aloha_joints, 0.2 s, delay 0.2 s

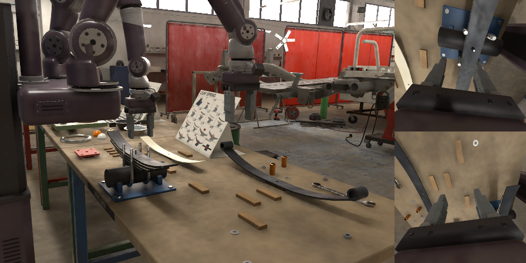R joints 17 16 31 96 0 36 -108, 420 -302 275, 1 0 -100, -100 0 -1, 58. L joints -37 10 51 111 2 8 125, 264 30 177, 0 -1 -100, -100 0 0, 58. Torso joints 857. Base. Camera -170 -1039 425, 51 83 -20, 85 -52 2
[-0.654, 0.179, 0.884, 1.933, 0.036, 0.141, 2.186, 0.62, 0.305, 0.287, 0.536, 1.678, 0.006, 0.628, -1.883, 0.62, 0.857, 0.000, 0.000, 0.000]

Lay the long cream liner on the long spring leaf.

[-0.312, 0.295, 0.865, 1.817, 0.009, 0.167, 1.885, 0.64, 0.305, 0.284, 0.536, 1.681, 0.005, 0.628, -1.882, 0.62, 0.856, 0.000, 0.000, 0.000]
